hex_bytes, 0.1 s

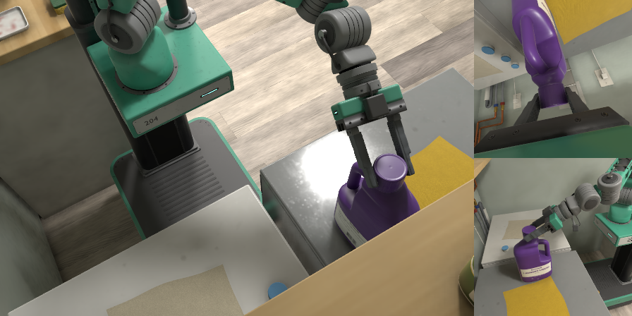R 203 740 408, 27 53 -80, 95 -1 31, 56. Camera 1007, -7 85 52, 100 8 0

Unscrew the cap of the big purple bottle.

7FE8068047477FE78698F
